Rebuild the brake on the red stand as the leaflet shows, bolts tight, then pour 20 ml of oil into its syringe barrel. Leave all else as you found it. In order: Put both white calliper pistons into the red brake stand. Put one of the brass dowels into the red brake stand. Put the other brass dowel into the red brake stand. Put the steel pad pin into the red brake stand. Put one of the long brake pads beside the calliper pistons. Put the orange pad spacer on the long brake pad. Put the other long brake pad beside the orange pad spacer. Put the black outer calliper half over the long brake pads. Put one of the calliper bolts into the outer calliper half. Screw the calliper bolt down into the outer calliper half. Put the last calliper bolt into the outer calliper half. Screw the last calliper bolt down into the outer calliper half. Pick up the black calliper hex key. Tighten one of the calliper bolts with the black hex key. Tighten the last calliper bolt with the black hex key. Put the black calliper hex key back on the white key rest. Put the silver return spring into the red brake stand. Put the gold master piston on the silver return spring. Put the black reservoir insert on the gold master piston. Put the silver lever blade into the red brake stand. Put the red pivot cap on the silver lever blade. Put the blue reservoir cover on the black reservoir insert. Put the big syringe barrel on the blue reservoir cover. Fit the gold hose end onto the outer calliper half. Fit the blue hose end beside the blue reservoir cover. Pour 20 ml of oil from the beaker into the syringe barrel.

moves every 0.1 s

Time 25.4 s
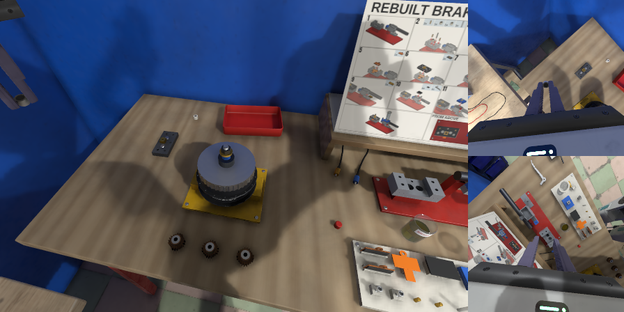C549 R617562312500600500417500444038e634515237 L415553325482597519571500570014e379511264 E500548

R500500501 B500500582
L500500499 B500500583
B500500584
B500500585
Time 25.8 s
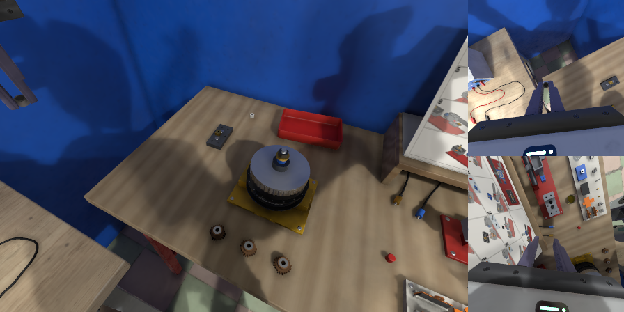C549 R617562312500600500417500444038e634515237 L414553325482597519571500570014e379511264 E500548

L500500500 B500500585
B500500585
B500500584
B500500583
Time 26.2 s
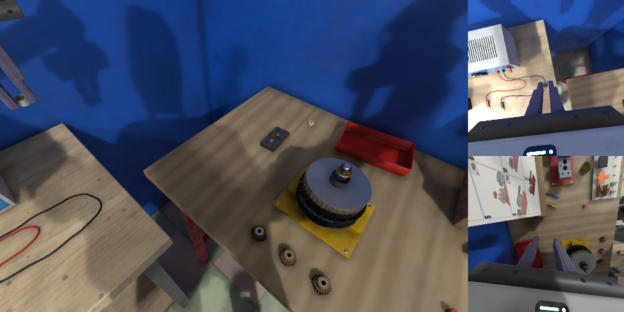C549 R617562312500600500417500444038e633515242 L415553325482597519571500570014e377511260 E500548

B500500582
B500500581
B500500579
B500500576
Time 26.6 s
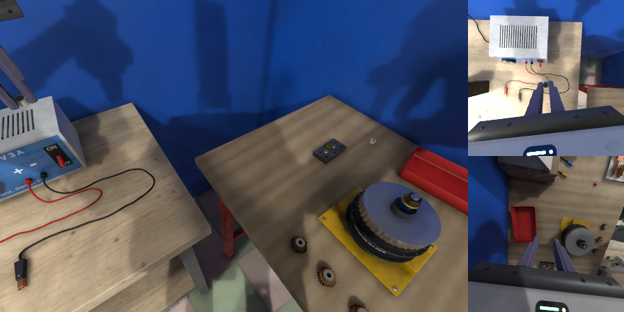C549 R617562312500600500417500444038e634515238 L415553325482597519571500570014e379511264 E500548

B500500574
B500500571
B500500568
B500500564
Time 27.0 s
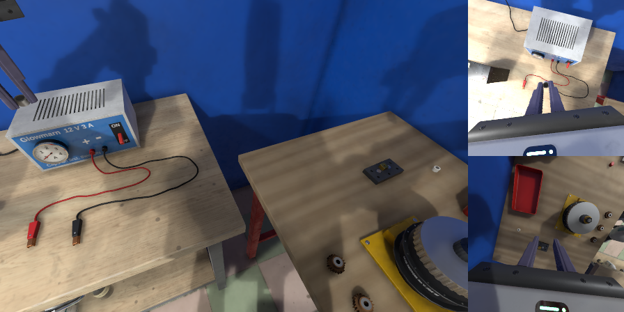C549 R617562312500600500417500444038e634515238 L415553325482597519571500570014e379511263 E500548

R500500499 B500500560
L501500500 B500500555
B500500551
B500500547
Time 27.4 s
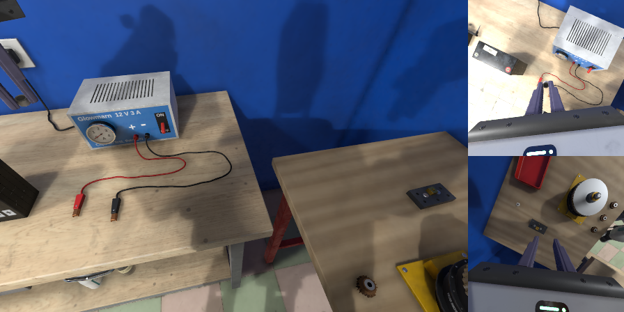C549 R617562312500600500417500444038e633515239 L415553325482597519571500570014e379511263 E500548

R501500500 B500500542
B500500537
B500500532
L501500501 B500500527
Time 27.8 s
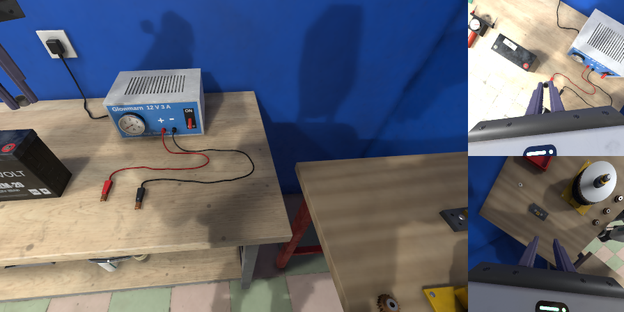C549 R617562312500600500417500444038e633515240 L415553325482597519571500570014e378511262 E500548

R500500499 B500500521
B500500516
R501500499 B500500510
B500500505
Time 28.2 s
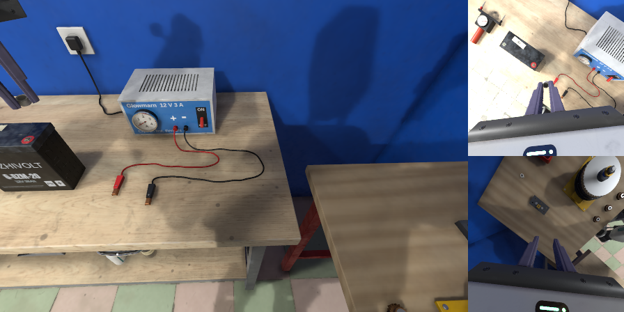C549 R617562312500600500417500444038e633516241 L415553325482597518571500570015e378510261 E500548

hold
hold
R511507495500499500500
R524515490500498500500
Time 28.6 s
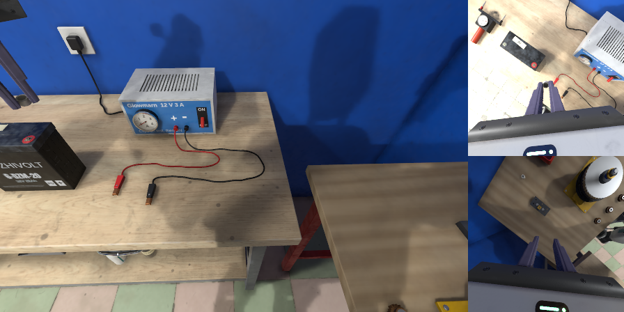C549 R619563311500600500417500444038e634517240 L415553325482597518571500570015e378510261 E500548

R538523485500495500500
R547529481500491500500
R551533479500488500500
R551535479500487499500
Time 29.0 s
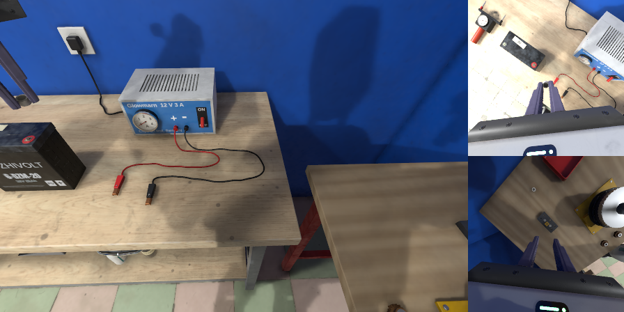C548 R641577302499600501427500432038e638530231 L415553325482597518571500570015e378511261 E500548

R551536479499487499500
R551536479499487499500
R549538480500487499500
R548540481500487499500
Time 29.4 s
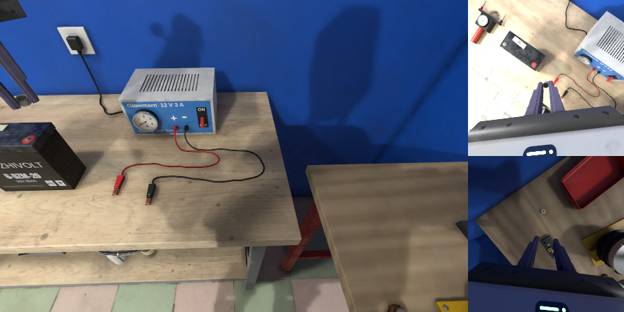C549 R660592294499600500439500421038e638540223 L415553325482597518571500570015e378511261 E500548

R544541483500488499500
R538541485500490499500
R526534490500494499500
R514525496
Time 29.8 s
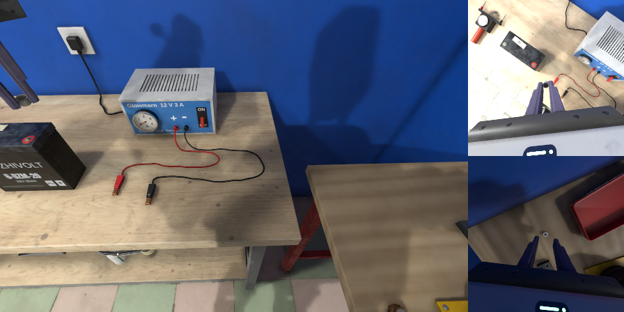C548 R677610287499600499452499413038e638541222 L415553325482597518571500570015e378511261 E500548

R505513499
hold
hold
hold
hold
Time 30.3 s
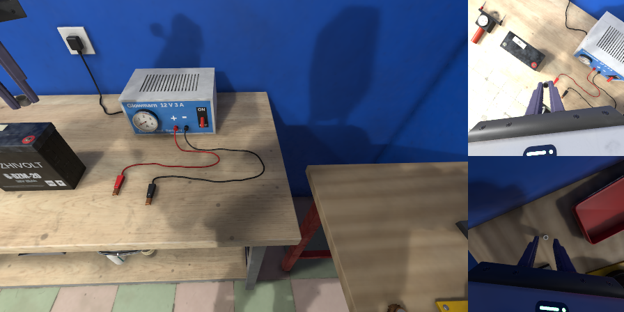C549 R677612287500600500451500413038e638541222 L415553325482597518571500570015e378510261 E500548

hold
R499500501
hold
R500500501500499500500
hold
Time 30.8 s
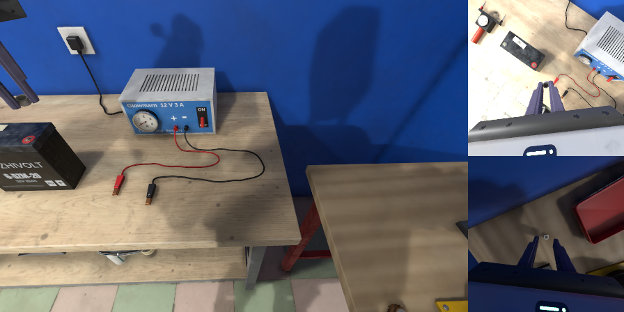C549 R677612287500600500452500412038e638541223 L415553325482597518571500570015e378510261 E500548

hold
R499506500
R499512500
R500514500
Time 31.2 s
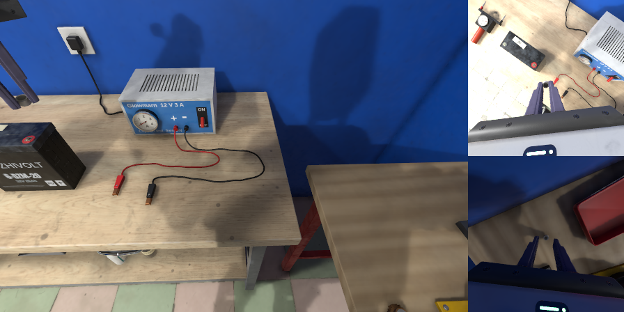C549 R677615287500600500452500412038e638541223 L415553325482597518571500570015e378510261 E500548

R500513500501501500500
R500512500
R500509500500500500500
R500505501
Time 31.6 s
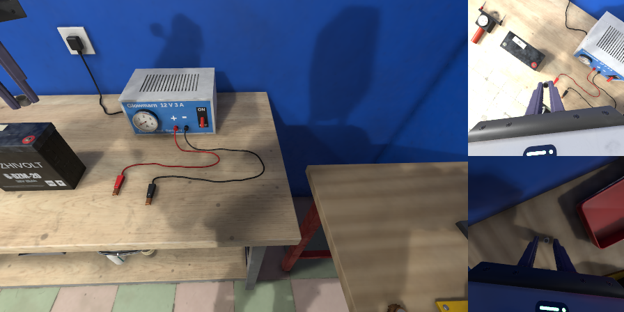C549 R677620287500600500452500412038e638540223 L415553325482597518571500570015e378510261 E500548

hold
hold
hold
R500500500500500500462
hold
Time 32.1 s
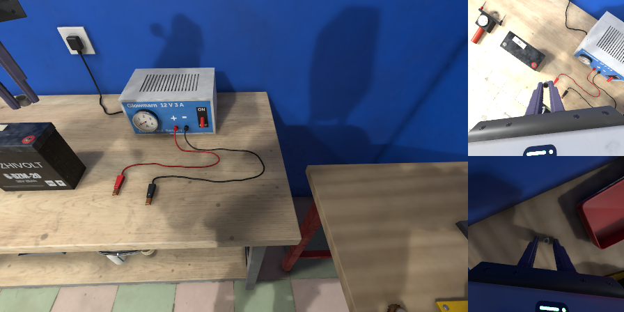C549 R677620287500600500452500412036e638540224 L415553325482597518571500570015e378510261 E500548

hold
hold
hold
hold
R500498500
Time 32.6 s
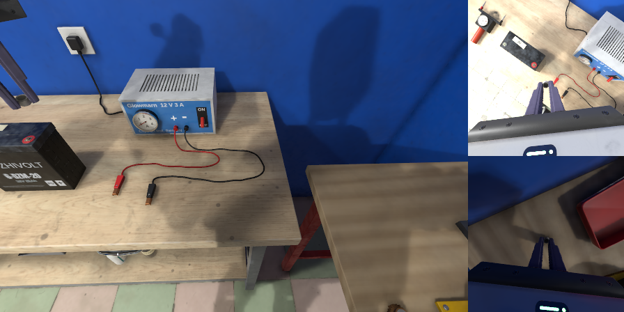C549 R677620287500600500452500412013e638540224 L415553325482597518571500570015e378510261 E500548

R500494500
R494487501
R484480504e501501493
R471476509500499500500e501500491
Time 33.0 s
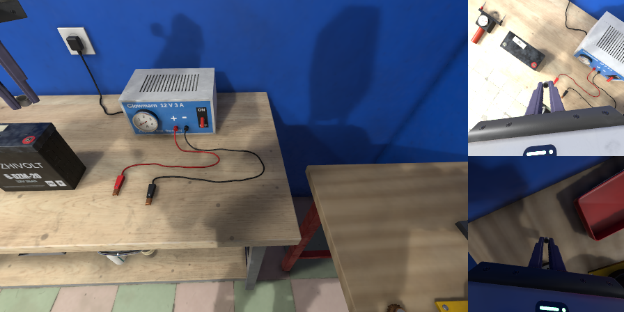C548 R672614288500600500452501412013e638541222 L415553325481597518571500570015e378511261 E500548

R456475513500497500500
R447476515499496501500
R444478517500495501500
R443481518500495501500
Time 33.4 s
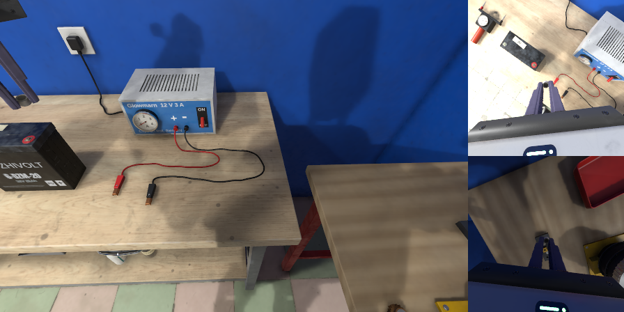C549 R653604294501600500457501410013e638540220 L415553325482597518571500570015e378510261 E500548

R442482518500494501500
R442484517499494501500
R442484517500494501500
R442485517500494501500
